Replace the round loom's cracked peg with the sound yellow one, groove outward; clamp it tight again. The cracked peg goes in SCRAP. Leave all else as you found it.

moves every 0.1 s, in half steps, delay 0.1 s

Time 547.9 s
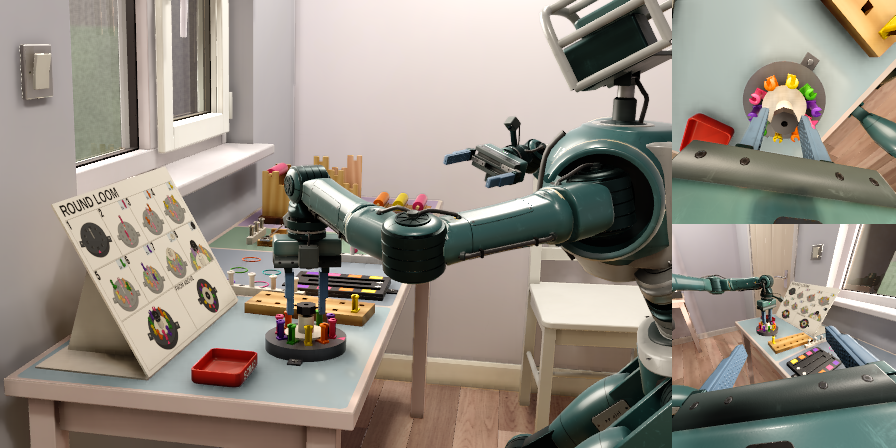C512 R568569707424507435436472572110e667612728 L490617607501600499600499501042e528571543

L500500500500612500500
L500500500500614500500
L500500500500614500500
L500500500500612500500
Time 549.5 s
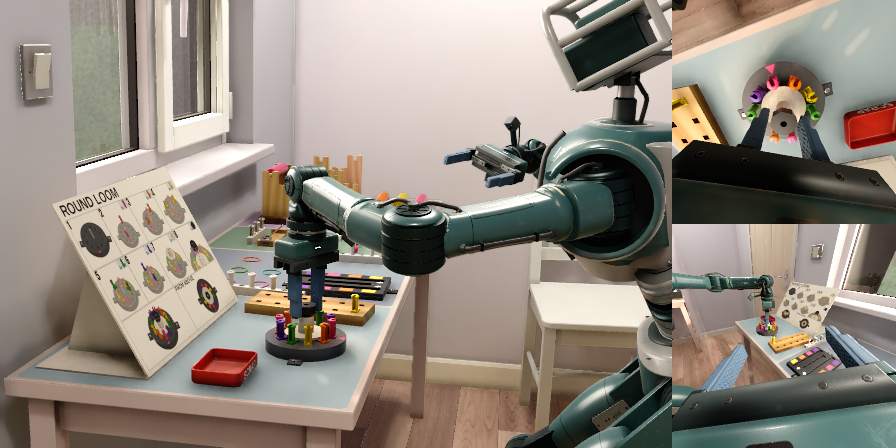C512 R568569707424507435436472572110e667612728 L490617607500600499434499425036e527568542

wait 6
L499498497
hold
hold
L499498497500456500500
L499498497500410500500e501498498
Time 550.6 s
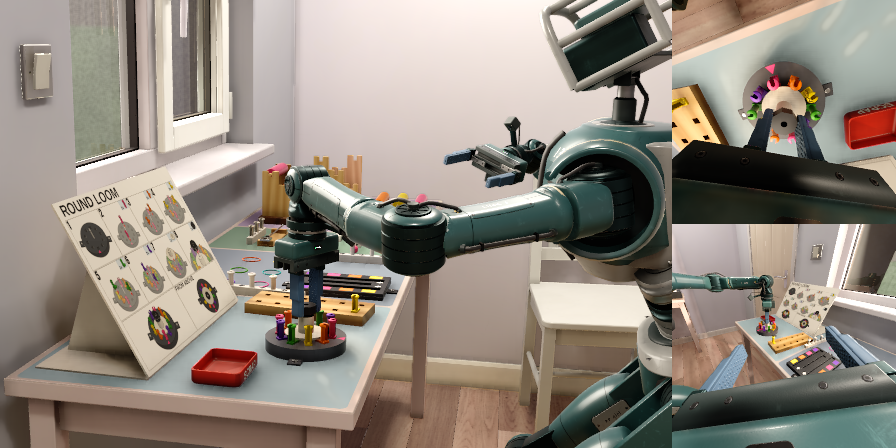C512 R568569707424507435436472572110e667612728 L490617607501600499436499423031e527568542

L499498497500390500500
L499498497500386500500
L499498497500384500500
L499498497500384500500
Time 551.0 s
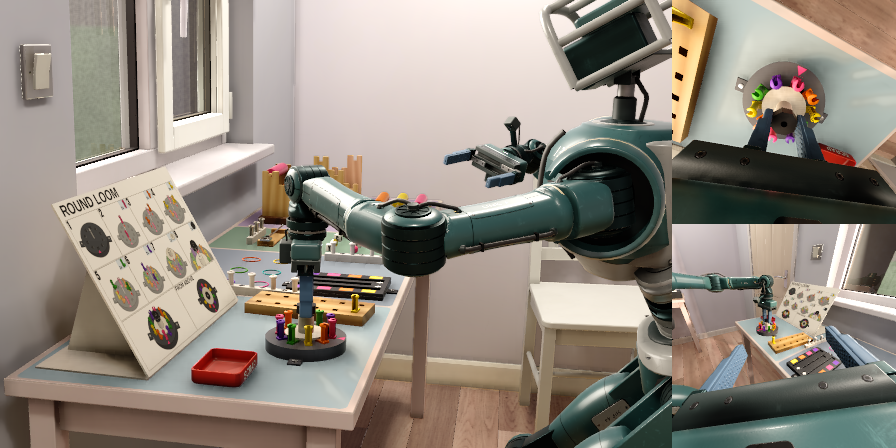C512 R568569707424507435436473572110e667612727 L490617607501600499510499401031e527569542

L499498497500386500500
L499498497500384500500
L499498497500384500500
L499498497500384500500
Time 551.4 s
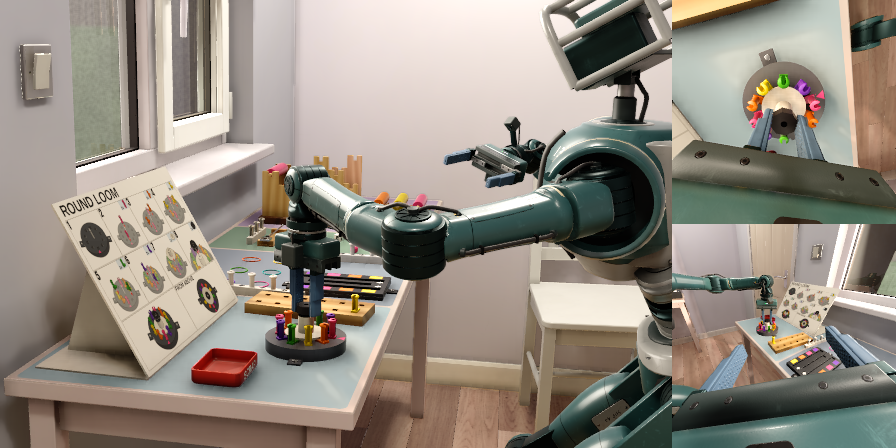C512 R568569707424507435436473572110e667612727 L490617607501600499580499441031e527570543

L499498497500386500500
L499498497500384500500
L499498497500384500500
L499498497500384500500
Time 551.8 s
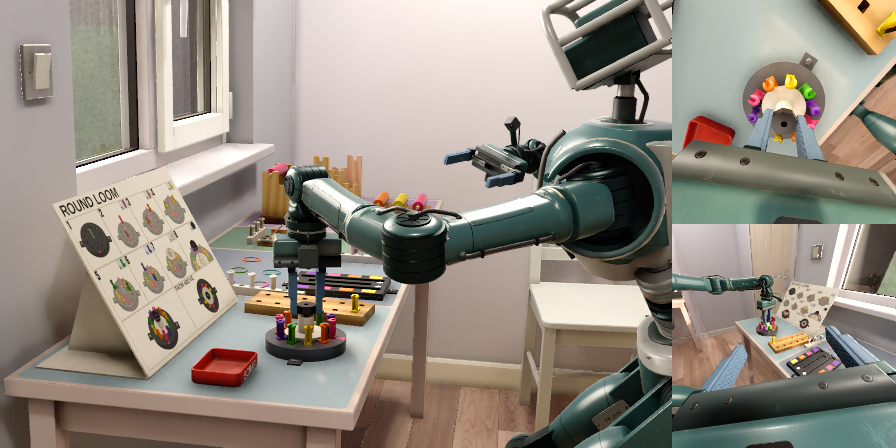C512 R568569707424507435436472572110e667612727 L490617607501600499598499519031e528571543

L499498497500384500500
L499498497500386500500e500500500
L499498497500384500500
L499498497500384500500
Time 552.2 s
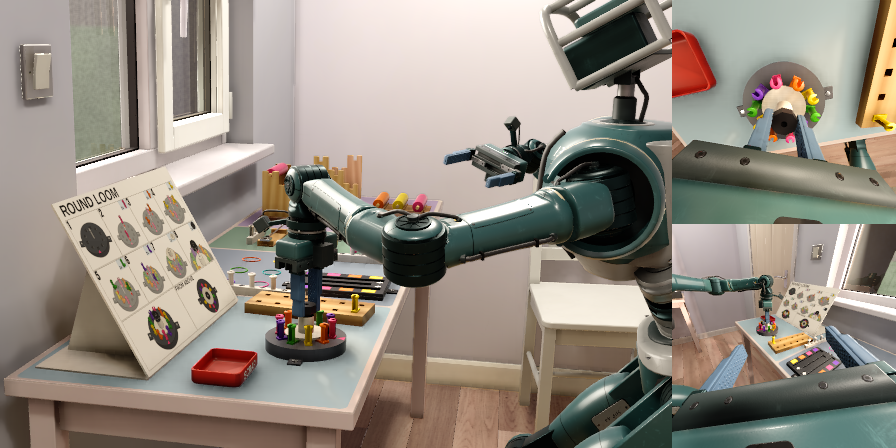C512 R568569707424507435436472572110e667612727 L490616607501600499552500586031e528572543

L499498497500384500500
L499498497500384500500
L499498497500386500500
L499498497500386500500
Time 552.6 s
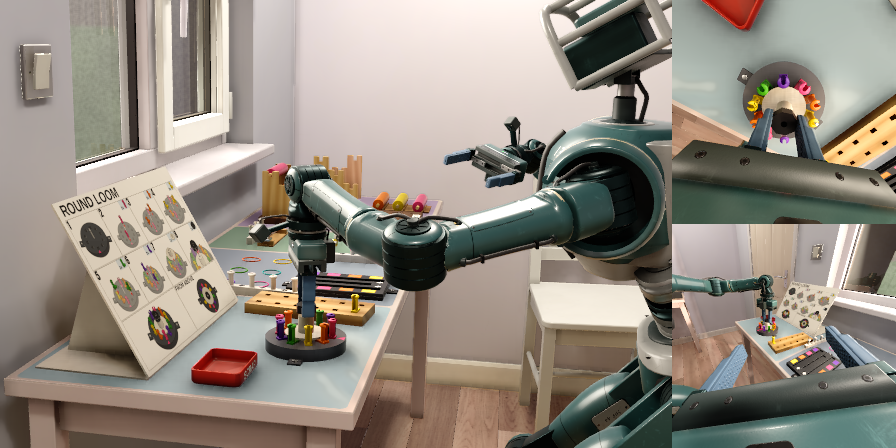C512 R568569707424507435436472572110e667612727 L490616607501600499471501596031e528573543

L499498497500386500500
L499498497500384500500
L499498497500384500500
L499498497500388500500
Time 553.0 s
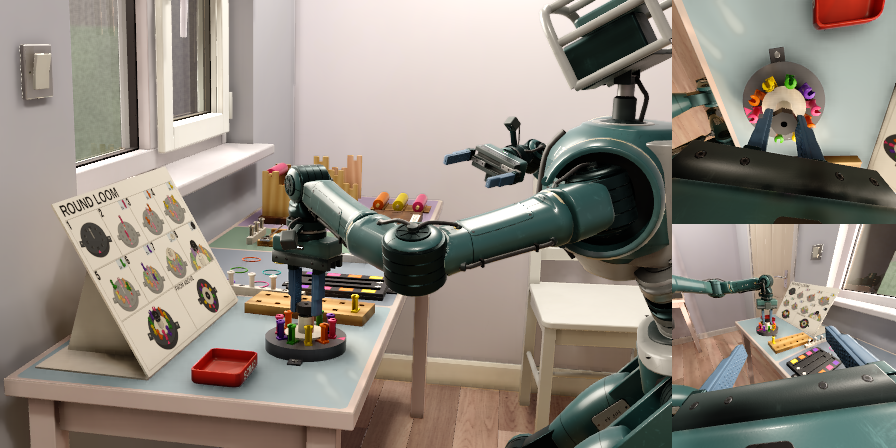C512 R568569707424507435436473572110e667612727 L490616607500600499410501544031e528575544

L499498497500412500500
L499498497500442500511
L499498497500470500500
L501500498500488500500
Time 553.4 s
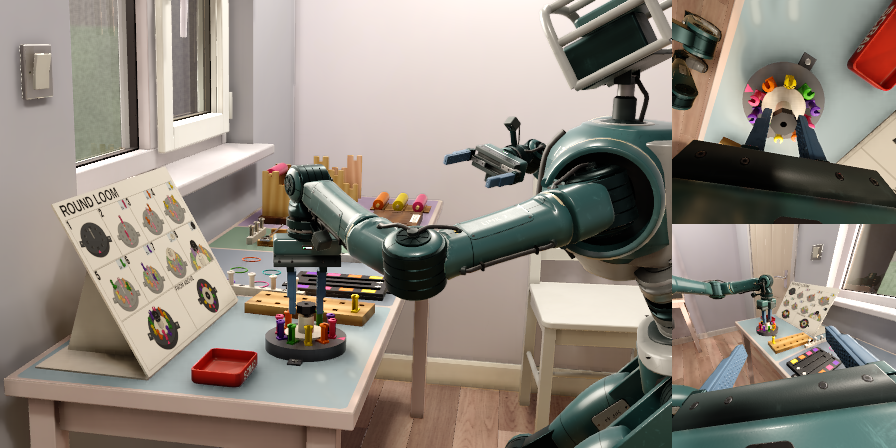C512 R568569707424507435436472572110e667612727 L490616606500600499401500490039e528577544

L500500500
L500500500500506500500
L499500502500538500500
L500500500500572500500
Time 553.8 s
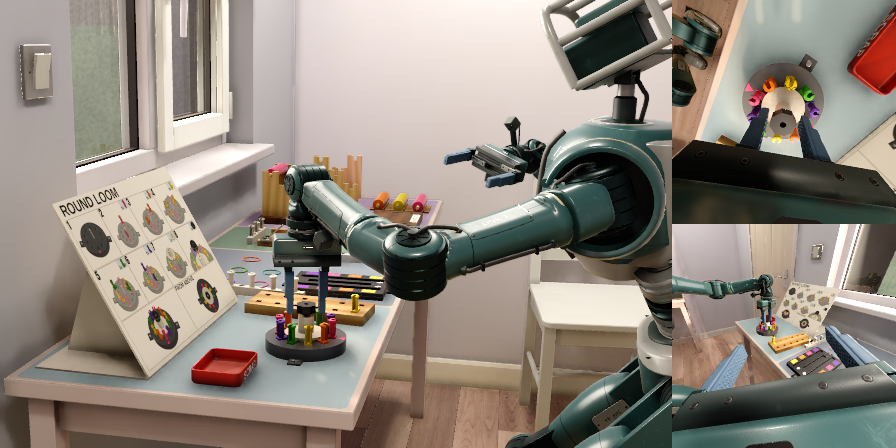C512 R568569707424507435436472572110e667612727 L490616606500600499400500492042e528577544

L500500500500596500500
L500500500500608500500
L500500500500614500500
L500500500500612500500
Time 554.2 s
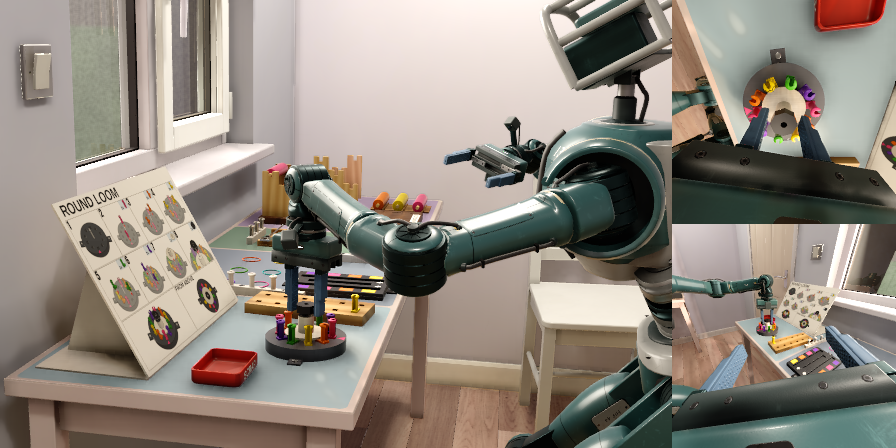C512 R568569707424507435436472572110e667612727 L490616606500600499420501559042e528575544

L500500500500614500500
L500500500500614500500
L500500500500612500500
L500500500500614500500
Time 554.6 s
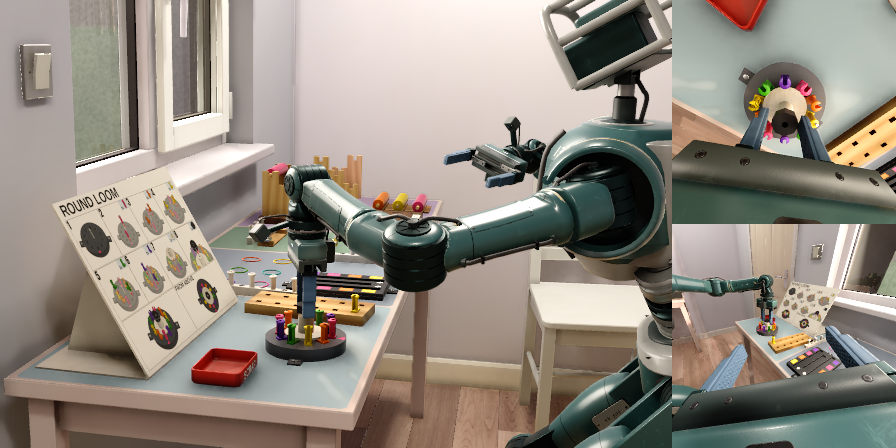C512 R568569707424507435436472572110e667612727 L490616606501600499490501599042e528574543

L500500500500614500500
L500500500500614500500
L500498500500614500500
L500500500500614500500
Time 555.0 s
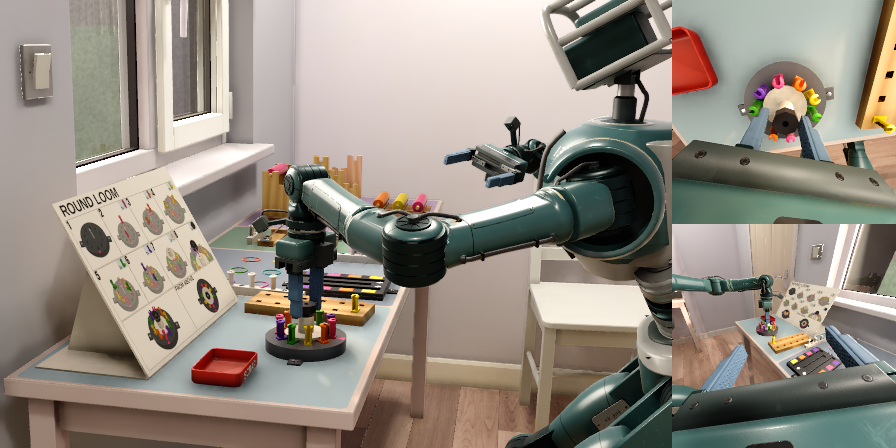C512 R568569707424507435436472572110e667612727 L490616606501600499567500574042e528572543

L500500500500612500500
L500500500500614500500
L500500500500614500500
L500500500500612500500
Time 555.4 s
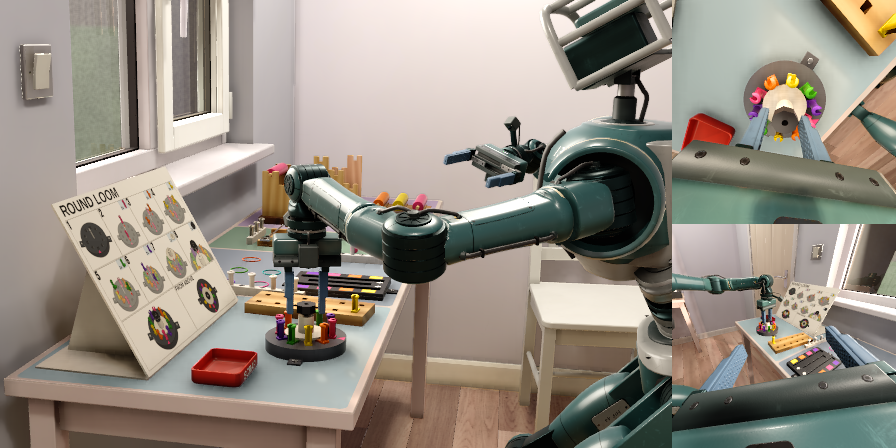C512 R568569707424507435436472572110e667612727 L490616606501600499600499500042e528571543

L500500500500612500500
L500500500500612500500
L502500501500612500500
L502500501500614500500
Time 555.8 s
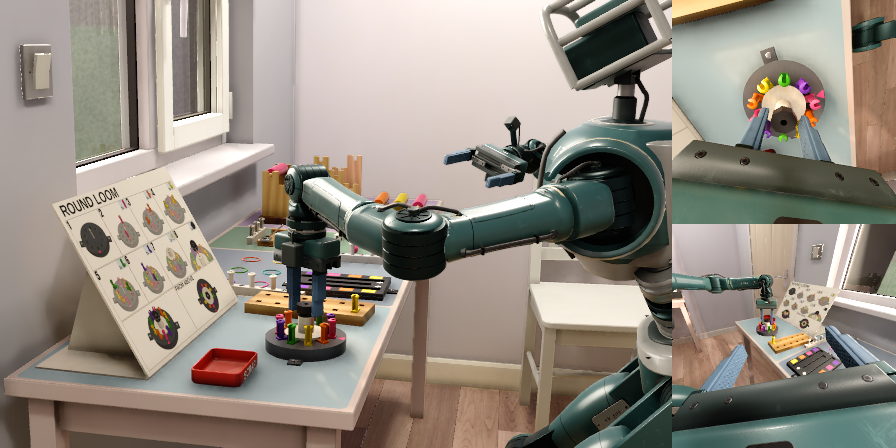C512 R568569707424507435436472572110e667612727 L490616606500600499568499427042e528570542

L500500500500614500500
L498500499500614500500
L498500499500614500500
L500500500500612500500
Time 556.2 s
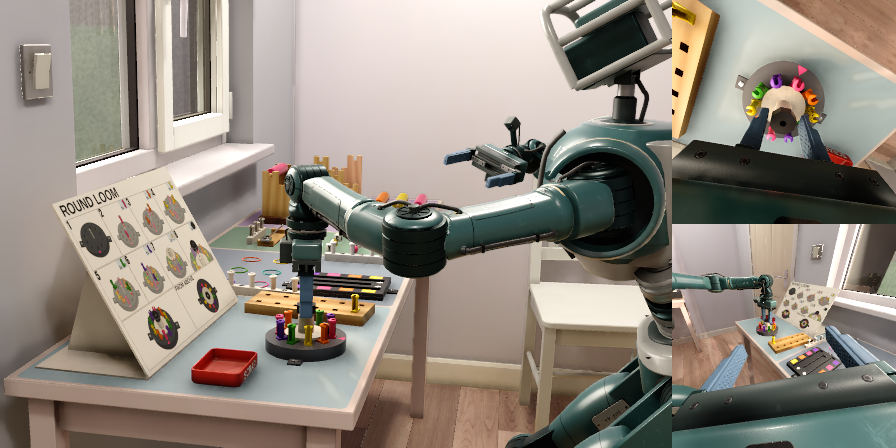C512 R568569707424507435436472572110e667612727 L490616606500600499491499400042e528569542

L500500500500592500500
L500500500500568500500
L500500500500538500500
hold
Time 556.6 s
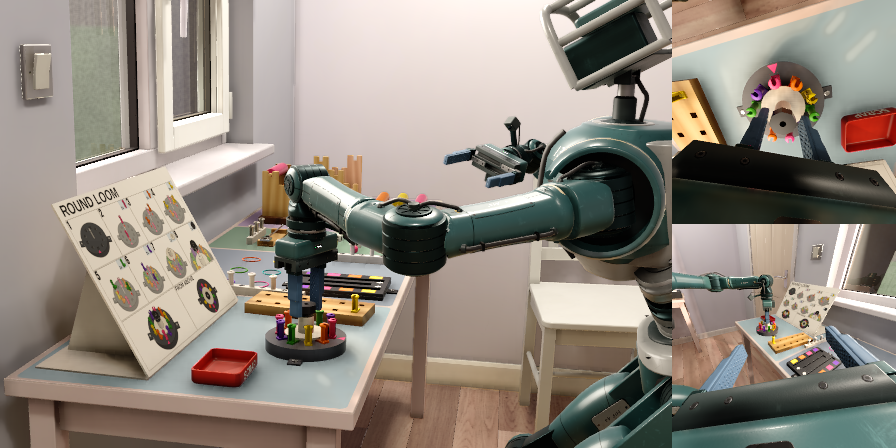C512 R568569707424507435436472572110e667612727 L490616606501600499436500423042e528568542

L500500500500502500500
L500500500500500500481
hold
hold
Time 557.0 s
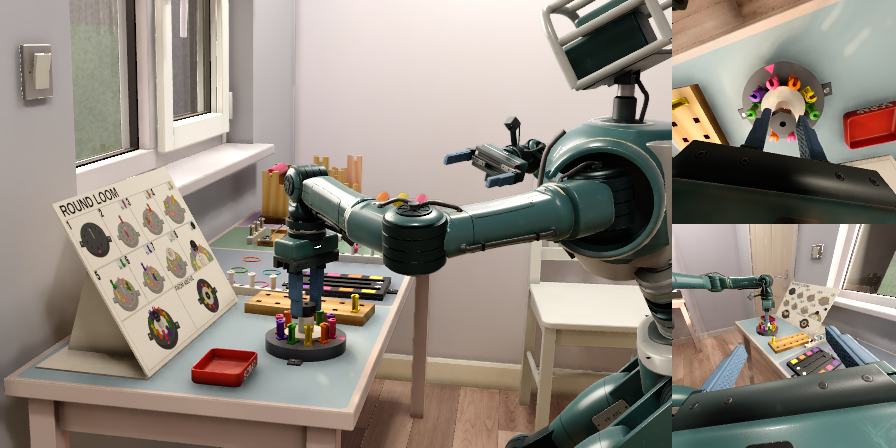C512 R569569707424507435436472572110e667612727 L490616607501600500434500425032e528568542

hold
hold
hold
L498500499497456501500
L498498499497412501500e500498500
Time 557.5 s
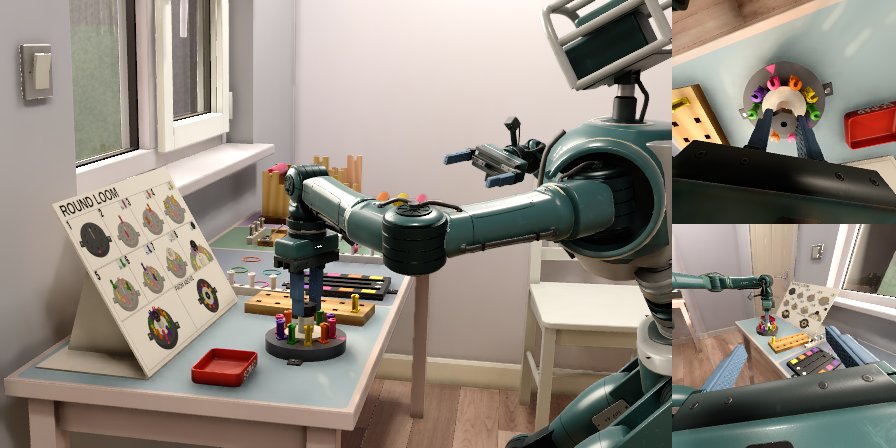C512 R569569707424507435436472572110e667612727 L490616607501600499436500423031e528568542

L498498499500392500500
L499498497500388500500
L499498497498386499500
L499498497498386499500
